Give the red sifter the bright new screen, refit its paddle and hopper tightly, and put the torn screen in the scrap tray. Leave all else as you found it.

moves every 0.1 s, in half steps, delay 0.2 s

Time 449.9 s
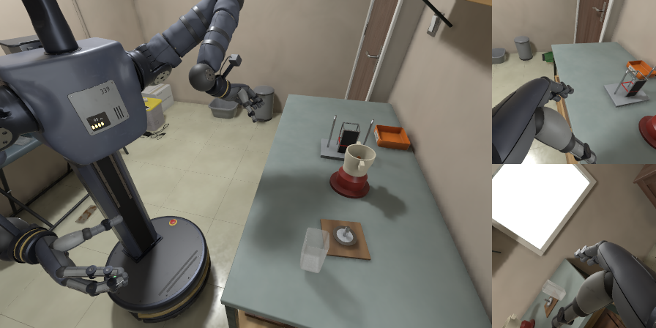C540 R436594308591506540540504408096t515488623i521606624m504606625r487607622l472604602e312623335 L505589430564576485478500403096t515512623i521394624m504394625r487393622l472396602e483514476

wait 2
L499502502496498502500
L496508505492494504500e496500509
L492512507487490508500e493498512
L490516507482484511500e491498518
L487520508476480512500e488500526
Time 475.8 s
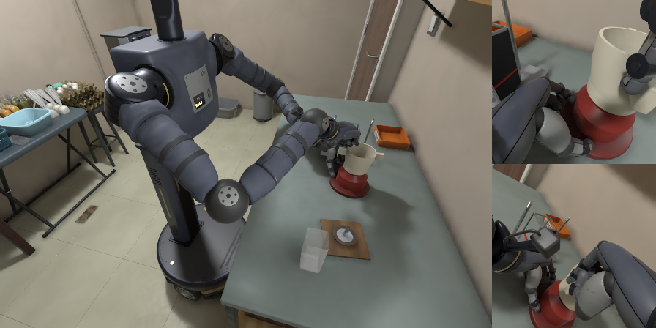C540 R573612406529594516582466547000t521544580i517550625m506544575r490540566l478539560e484592331 L585644413522570432404501471047t517496624i516412626m506457573r490459565l479460559e529604515

R573500435
R593502462i500499500
R590502493
R575502516
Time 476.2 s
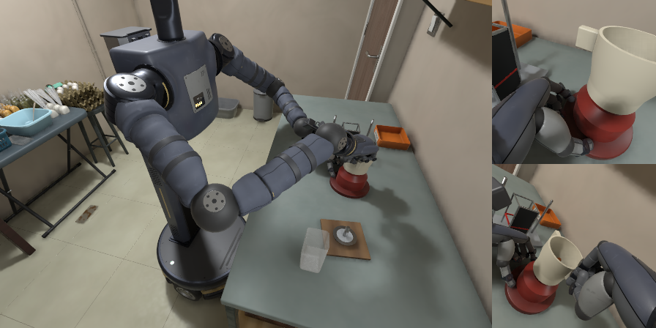C540 R581612388529594517582467547000t521544580i517547624m506544575r490540566l478539560e482587325 L585644413522570432404501471047t517496624i516412626m506456573r490459565l479460559e529604515

R554502525
R534502525i500501501
R520502517
R510502507i500502501
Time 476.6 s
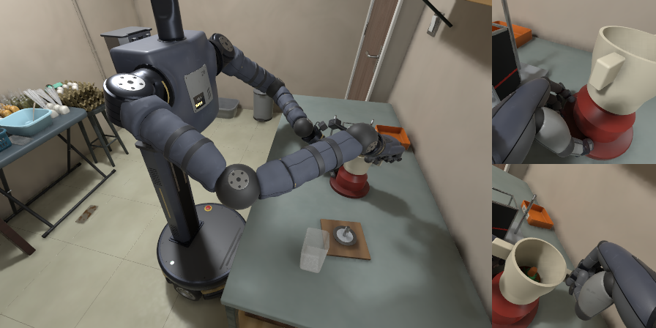C540 R597612389528594517582467547000t521544580i518546624m506544575r490540566l478539560e493584336 L585644413522570432404501471047t517496624i516412626m506457573r490459565l479460559e529604515

hold
hold
R512502511
R519502522
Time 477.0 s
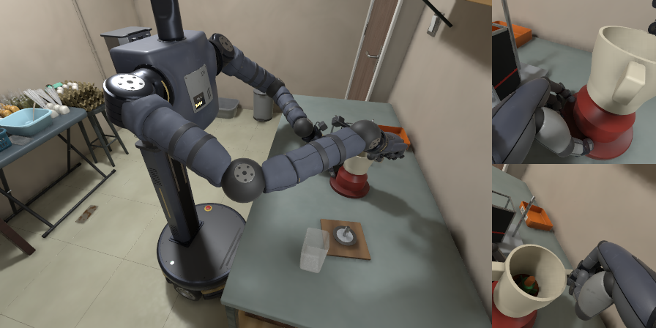C540 R599612391529594517582467547000t521544580i518547624m506544575r490540566l478539560e494583339 L585644413522570432404501471047t517496624i516412626m506457573r490459565l479460559e529604515

R518502523
R513502520
R510502520
R508502523
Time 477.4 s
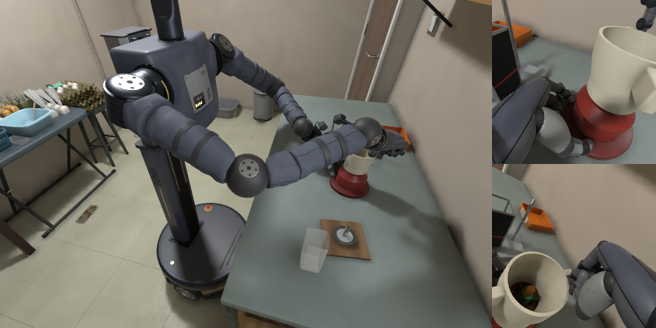C540 R601612395529594517582467547000t521544580i518548625m506544575r490540566l478539560e497583342 L585644413522570432404501471047t517496624i516412626m506457573r490459565l479460559e529604515

R505496514
R504488501
R500478493502502501500
R497470490503504502500
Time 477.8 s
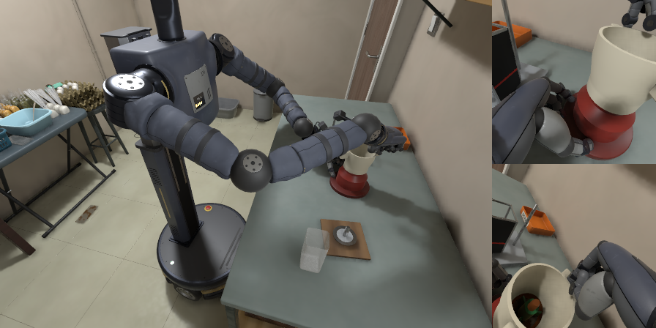C540 R603611400529594517582467547000t521544580i518548625m506544575r490540566l478539560e499582345 L585644413522570432404501471047t517496624i516412626m506457573r490459565l479460559e529604515

R496470489506510502500
R493474490510516503500e491492478
R487484490516522505500e486500475
R484492491520526507500
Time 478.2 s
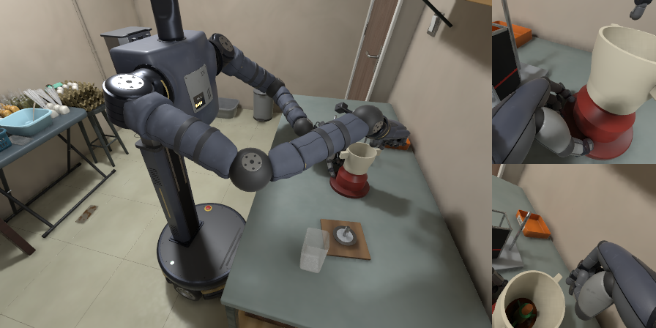C540 R602605398529594518584466543000t521544580i518548625m506544575r490540566l478539560e498580343 L585644413522570432404501471047t517496624i516412626m506457573r490459565l479460559e529604515

R482500491520528507500
R482500491520530507500
R480502493521530508500
R482500494521530508500
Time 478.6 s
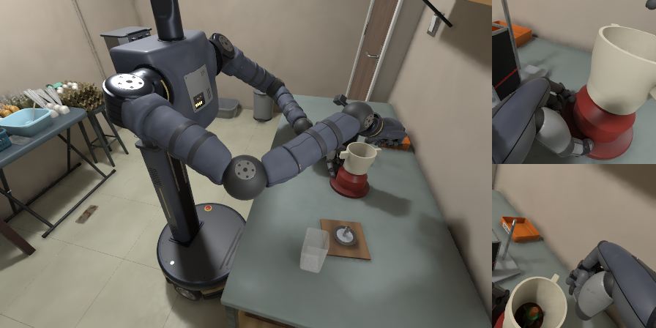C540 R598602397529592525591465522000t521544580i518548625m506544575r490540566l478539560e495582338 L585644413522570432404501471047t517496624i516412626m506457573r490459565l479460559e529604515

R482500494521530508500
R482500494521530506500
R482500491520530507500
R482500491521530508500
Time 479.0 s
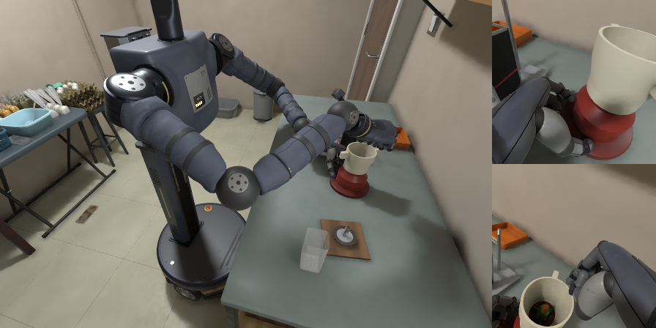C540 R593601396531589533595469495000t521544580i518548625m506544575r490540566l478539560e491588337 L585644413522570432404501471047t517496624i516412626m506457573r490459565l479460559e529604515

R480500493521530508500
R480500493520530507500
R482502494520530507500
R482500494521528508500e494516505
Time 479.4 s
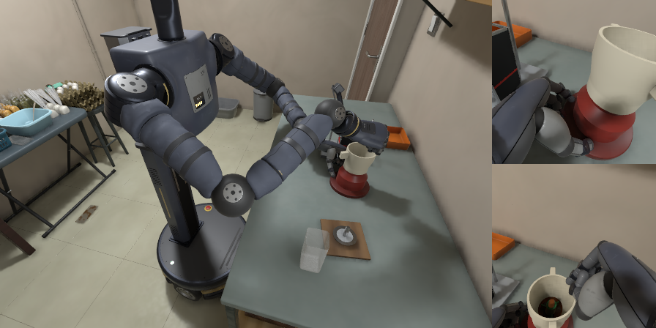C540 R588600395535585539592477469000t521544580i518548625m506544575r490540566l478539560e488593337 L585644413522570432404501471047t517496624i516412626m506457573r490459565l479460559e529604515

R481500496521528508500e494514505
R480500493520530507500e496516509
R484502495518526506500
R488500496515522506500
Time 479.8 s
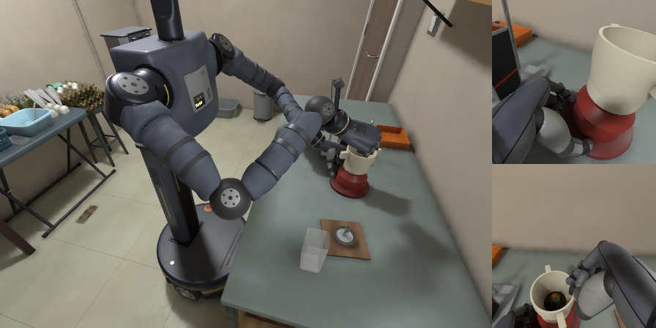C540 R583599394540581544583488446000t521544580i518548625m506544575r490540566l478539560e487597338 L585644413522570432404501471047t517496624i516412626m506457573r490459565l479460559e529604515

R491502496511516506500
R495502496506510502500
hold
hold
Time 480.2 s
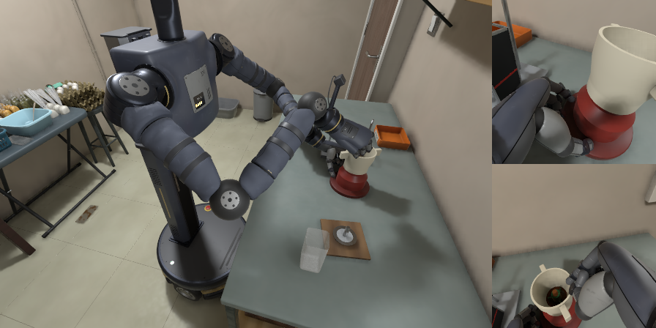C540 R580599393544577546573499432000t521544580i518548625m506544575r490540566l478539560e486600341 L585644413522570432404501471047t517496624i516412626m506457573r490459565l479460559e529604515

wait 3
R503502500502500501500t500500507i499508502m500500503r500500501
Rt498492529i499522504m499502519r500498513l501498505
Rt496467543i501542503m498522542r498509538l500500526
Rt495449533i502550498m498555544r497546553l497525546
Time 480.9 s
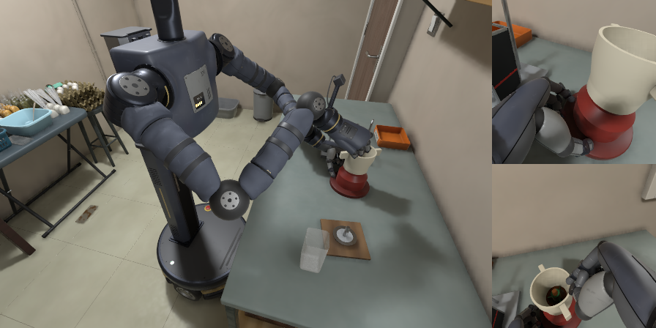C540 R579599393545576546572500430000t521544582i517550625m506544575r490540566l478539560e486601341 L585644413522570432404501471047t517496624i516412626m506456573r490459565l479460559e529604515

Rt497456514i504536496m499552528r496565539l493560537
Ri503517496m500534507r499555515l494562514
Rt499490498i502506499m500516500r501525500l498536497
Rt499495498m500509499r501509498l501512495
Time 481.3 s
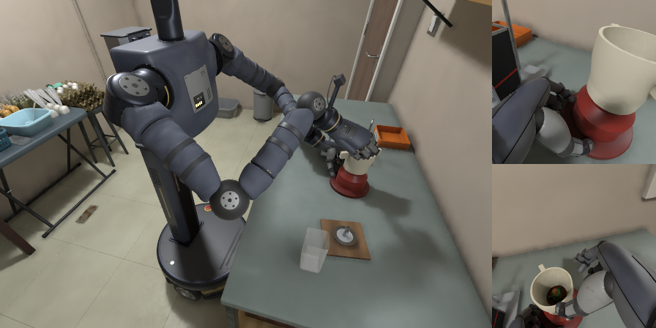C540 R579599393545576546572500430081t516499625i519600626m504589626r487579622l474564608e486601341 L585644413522570432404501471047t517496624i516412626m506456573r490459565l479460559e529604515

Rl500506497
R506506499i500501500m500502500
R509510502t500499500i500499501l499504498
R512518507i500500501
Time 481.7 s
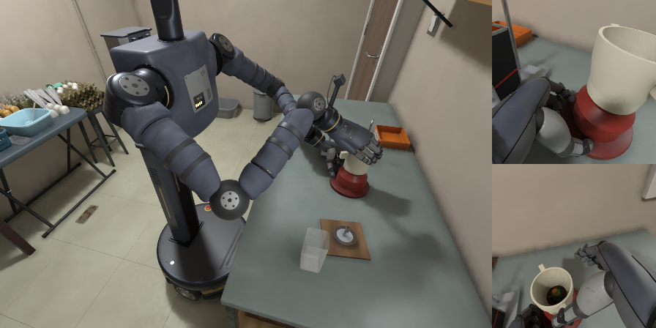C540 R579599393545576546572500430096t515489623i521605624m504606625r487607622l473601604e486601341 L585644413522570432404501471047t517496624i516412626m506457573r490459565l479460559e529604515

R518524513
R521530516
R524536518
R524536518
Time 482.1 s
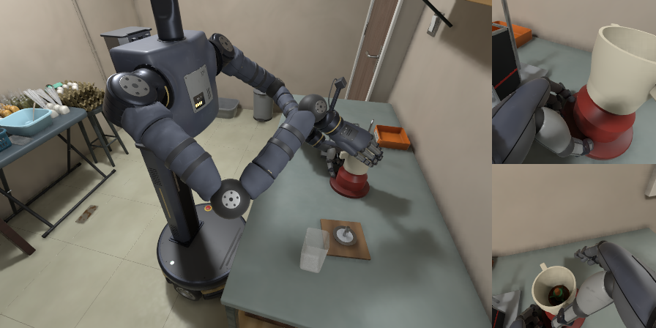C540 R581602395545576546572500430096t515488623i521605625m504606625r487607621l472604602e486602343 L585644413522570432404501471047t517496624i516412626m506457573r490459565l479460559e529604515

R522532517
R518530516
R515526514
R513520510t500504501i500495501m500495500r500495500l500497502e505498506
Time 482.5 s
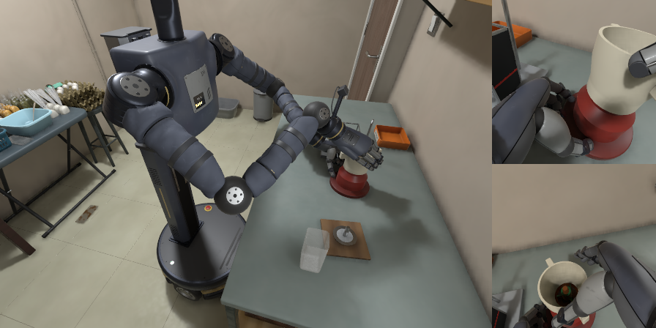C540 R586609399545577546572500430096t515488623i521605625m504606625r487607621l472604602e488604348 L585644413522570432404501471047t517496624i516412626m506457573r490459565l479460559e529604515

R511514506i500495501e503496502
R507510500t500505501i500501500m500495500r500495500l500497502
Rt500502501m500495500r500495500l501496502
Rm500495500r500495500
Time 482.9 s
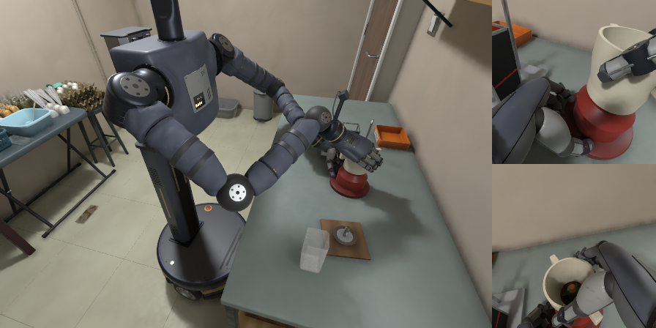C540 R589613401545576546571500430096t515490624i521601626m504602625r487603622l472602604e488604350 L585644413522570432404501471047t517496624i516412626m506457573r490459565l479460559e529604515

Rm500495500r500495500l500497502
Rm500495500r500495500l500497501
Rm500495500r500495500l500496502
Rt500513503i500495502m500498500r500499500l500499500
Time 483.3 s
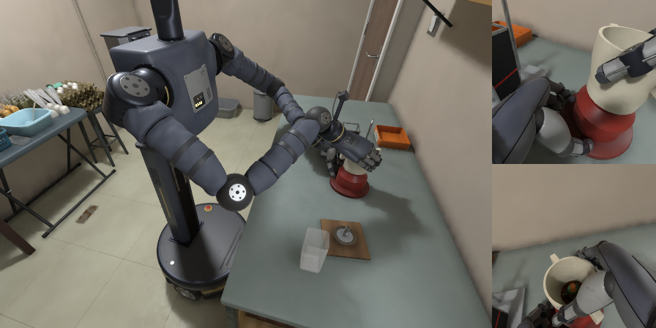C540 R588613402545576546572500430095t515491624i521604625m504597625r488597621l472598606e488604350 L585644413522570432404501471047t517496624i516412626m506457573r490459565l479460559e529604515

Rt500526504i500488503m500495500r500501500l500502499
Rt501537503i499483504m500491500
Rt501533502m500489500
R507506498499500502500i499483503m500488499
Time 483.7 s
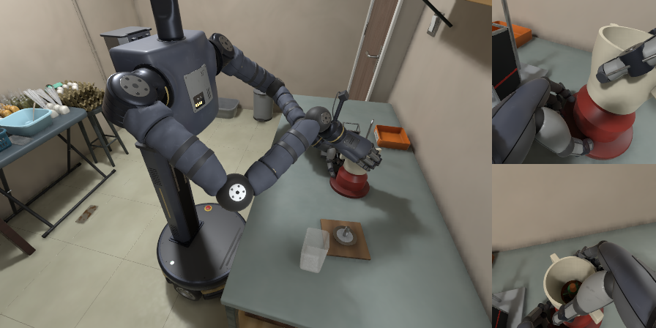C540 R588613402545576546572500430090t515494625i521602626m504596625r488594621l473593608e488604350 L585644413522570432404501471047t517496624i516412626m506457573r490459565l479460559e529604515

R507506498t501528501i499482504m500487500
hold
R507502498
R506498499
R506486499
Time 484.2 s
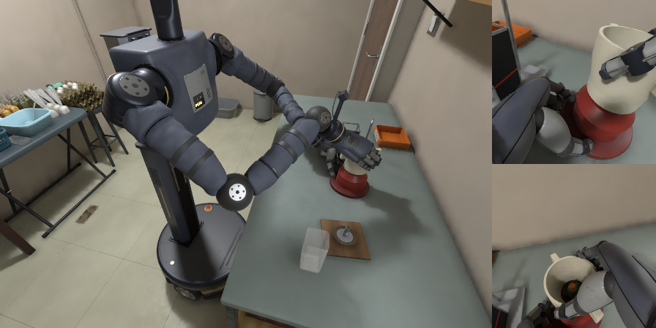C540 R588613402545577546572500431084t515500626i521602626m504596626r488594621l473593608e488604350 L585644413522570432404501471047t517496624i516412626m506457573r490459565l479460559e529604515

R504470498
R502452497 L500514497
R503440500 L500510497
R503434492 L500502500
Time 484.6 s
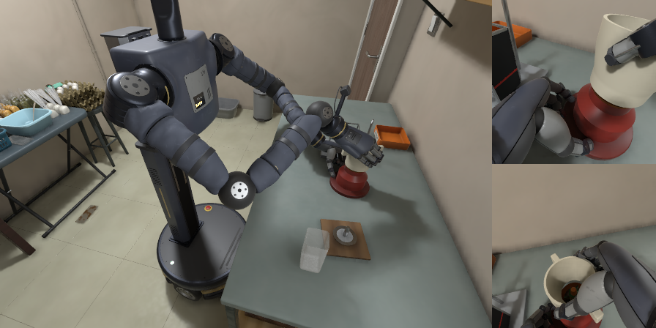C540 R588608402545577546572500430085t515499626i521601626m503596626r488594621l473594608e490602350 L585644413522570432404501471047t517496624i516412626m506457573r490459565l479460559e529604515

R504438481500502500500 L499488502
R506448462500506500500e510470483 L497472508
R506464445500510500500e502476474 L494454518t499500500i500499499m500500501r500501501
R508482426500514500500e491488468 L492444521
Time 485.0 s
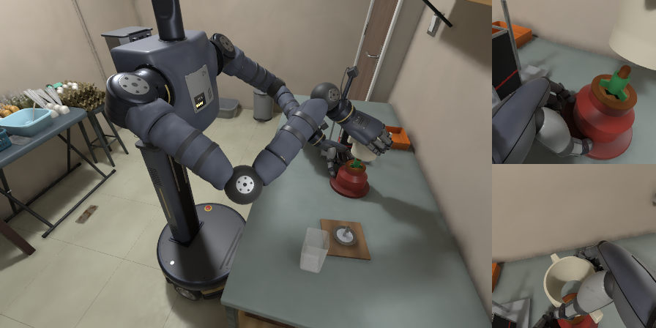C540 R589595399545577545571500429085t515499626i521601626m503596626r488594621l473594607e493597349 L585642413521571433404500470046t516495624i515412626m506457573r490459565l479460559e529603516

R511502411500516500500t499526501i500482503m501487499e483496465 L492436517498498499500i500499500r500500501
R513518405500516500500 L498432506t500491500i500508500
R513526402500516500500 L500426493496498499500t500487500i500514500e518472499
R512530404500516500500 L502426484494498498500t500488500l500501501
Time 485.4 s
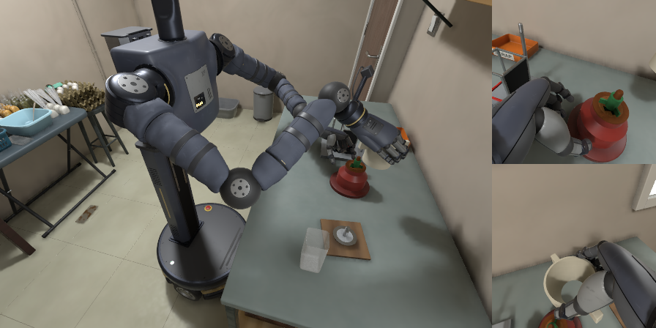C540 R592592381550577540563500422084t515499626i521600626m504596626r488594621l473594607e492593343 L583629418522570432405500469046t515495624i515411625m506457574r490460566l479460559e530598520

R512534407501516498500 L504432478496496499500t500490500i500505500
R511540411498516499500 L504446478496496499500t500498500i500504500
R511544411498516499500 L503462482t500499500i500504500
R511546411500514500500e483504480 L500480490498500499500t500502500i500500501
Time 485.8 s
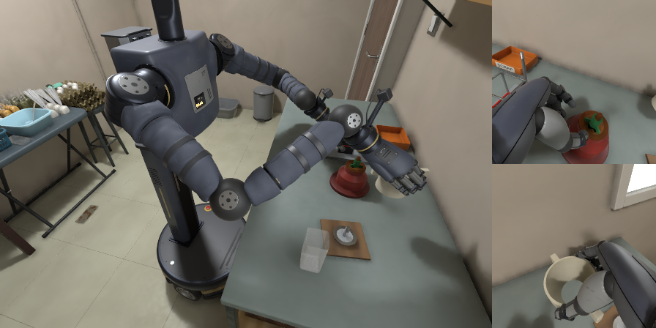C540 R594600360554577534553500415084t514499626i521599626m504596626r488594621l473594607e487595337 L584614414524568430406500467025t515481624i515424625m506457574r490460566l479461560e534594518

R511550416500514500500e483502482 Lt501492499i501508499m500500499r500500499l500499499
R511552418500514500500 Lt500497500i500502500m500500501r499500500
R511558421500514500500t501527501i499485503 Lt500493499i500508498m500500499l500500499
R509558427500514500500 Lt499501500i499498500m500500501r500500501l500500501
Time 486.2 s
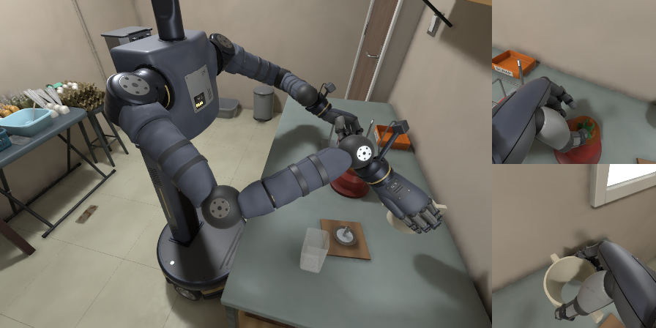C540 R597610341558577528544500410084t514499625i521599626m504596626r488594621l473594607e483597333 L584610412525567430406501467020t516478624i516430625m506457574r490460566l479461559e536593516

R507554440500512500500
R505542454498508499500 L500500500t500503501
R503528470498506499500
R502516484
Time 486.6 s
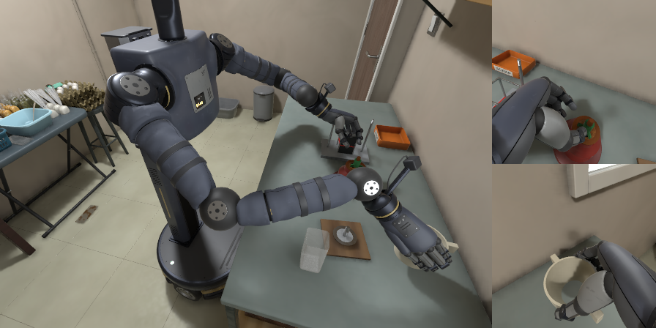C540 R599623326560577523536500407085t514499625i521601626m504596625r488594621l473594607e481598333 L585610412525567430406501467019t515477624i515429625m506457575r490460566l478461560e536593516

Rt502527501i498482503m501488500
hold
R499498502
hold
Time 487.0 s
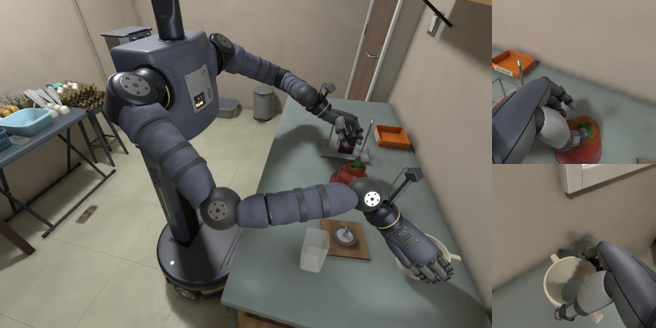C540 R600626322560577522534500406084t514499625i521600626m504596626r488594621l473594607e481599333 L585610412525567430406501467021t515478625i515429625m506457575r490460566l479461560e536593516

hold
hold
R496498502
R496496502
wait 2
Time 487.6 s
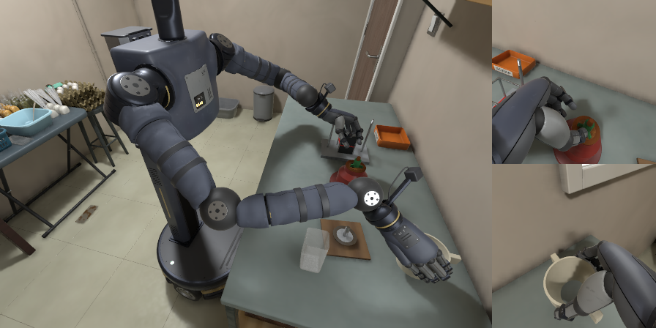C540 R599626323560577522534500406084t515499625i520600626m504596626r488594621l473594607e481599333 L585610412525567430406501467021t515478625i515429625m506457575r490460566l479461560e536593516

hold
L502504497t500495500i500504501
L504510491
L505516484t500498500i500502500
R500500500 L507520480t500493499i500506499m500500499r500500499l500500499
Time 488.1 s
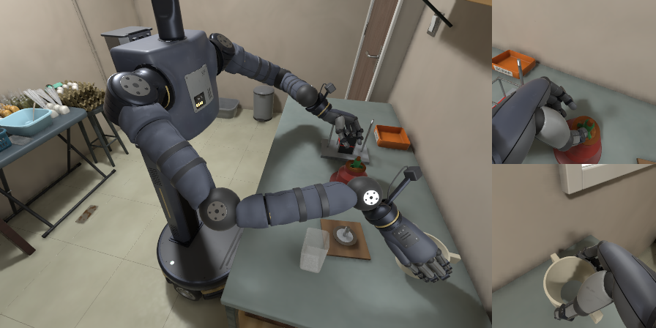C540 R599625323560577521534500406084t515499625i520600626m504596626r488594621l473594607e481599333 L585610412525567430406501467019t515477625i515429625m506457575r490460566l479461560e536593515

L508522479t500499500i500502500
L508524476
L507520480i500499500l501500500e504506481
Rt500526501i500484503m500487500 L505516484t500496500i500505500m500500501r500500501e505502486
